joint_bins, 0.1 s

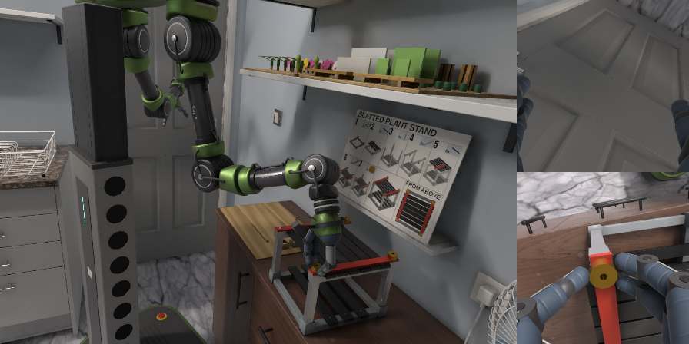R joints 76 9 102 -20 -83 -145, 162 -682 1010, 4 8 -100, 40 91 9, 24, tips 0 -21 145, 12 20 146, -12 20 147. L joints 41 37 76 -30 -114 -46, 531 686 1111, 33 34 -88, -94 6 -33, 126, tips 0 75 145, 12 -74 147, -12 -74 147. Torso joints 771. Base. Camera -440 -1066 1471, 66 68 -32, 73 -67 8

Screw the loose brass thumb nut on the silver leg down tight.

128 128 128 129 128 126 38 128 131 127 128 126 127 128 125 127 128 128 128 128 128 128 255 128 128 128 128 128 128 128 128 128 128 128 128 128
